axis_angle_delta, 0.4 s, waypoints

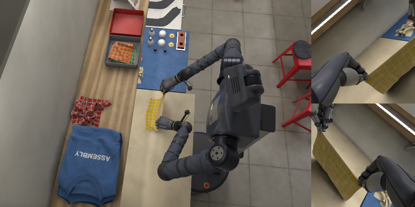R 393 -263 175, 27 19 -94, 82 47 33, 0, tips 14 39 125, 18 51 125, 2 48 126, -13 46 122, -27 49 109. L 378 -40 183, 32 -9 -94, -93 17 -33, 0, tips 13 -44 125, 17 -53 126, 3 -51 127, -12 -45 120, -27 -49 109. Base. Camera 326 510 1784, 6 -39 -92, -98 -19 1

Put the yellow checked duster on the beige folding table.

right position: -5.7 -0.5 -8.0; rotation: -0.57 0.76 -0.32 11.8; thumb: 0.4 2.5 -1.0; index: 0.1 -1.4 -0.6; middle: 0.2 -0.8 -0.4; ring: 0.0 0.0 0.0; little: 0.0 0.0 0.0
left position: -5.9 -0.3 -8.1; rotation: 0.34 0.94 0.02 11.7; thumb: 0.5 -2.4 -1.0; index: 0.2 1.8 -0.7; middle: 0.1 1.1 -0.5; ring: 0.0 0.0 0.0; little: 0.0 -0.1 0.0
